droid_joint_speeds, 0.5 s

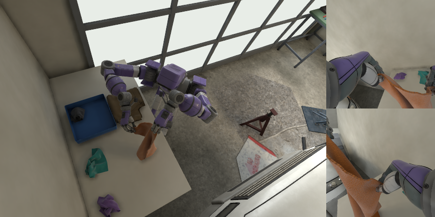R joints 150 67 -102 121 71 -39 92, 554 -127 339, 26 70 -67, 97 -18 19, 0, tips 14 36 126, 19 49 125, 2 50 127, -13 47 122. L joints 148 22 -66 88 66 -89 57, 566 -4 504, 36 -14 -92, -92 13 -37, 0, tips 14 -43 122, 20 -56 125, 4 -56 125, -13 -51 122. Torso joints 370. Base. Camera 955 26 1469, -48 -2 -87, -31 94 15

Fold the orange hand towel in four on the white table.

[0.03, -0.16, 0.20, -0.46, 0.55, -0.20, -1.06, 1.00, 0.000, 0.000, 0.000, 0.000, 0.000, 0.000, 0.000, 0.000, 0.000, 0.000, 0.000, 0.000, 0.06, 0.01, -0.05, 0.15, -0.08, -0.18, 0.25, 1.00, 0.000, 0.000, 0.000, 0.000, 0.000, 0.000, 0.000, 0.000, 0.000, 0.000, 0.000, 0.000, 0.001, 0.000, 0.000, 0.000]
